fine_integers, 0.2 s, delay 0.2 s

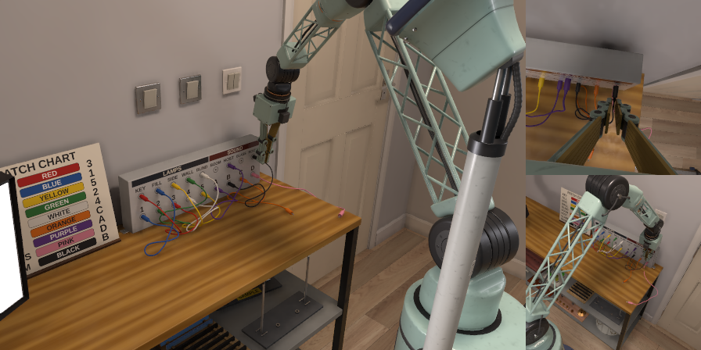R 861 -194 138, 22 -1 -98, -1 -100 1, 9. Camera -284 1011 849, 62 -66 -43, -71 -70 4
86093,-19429,13752,31170,-148,3397,874

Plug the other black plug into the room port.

86690,-19481,13760,31177,-144,3398,936
